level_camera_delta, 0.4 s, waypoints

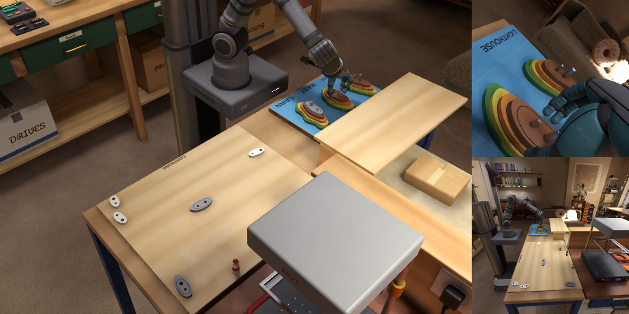R 306 850 1194, 0 100 0, 80 0 60, 41, tips 12 13 104, 18 66 105, 3 66 105. Base. Camera 916, -2 69 73, 100 2 0

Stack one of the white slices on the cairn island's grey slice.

R470442434500537500491t501505500i500496500m500496500
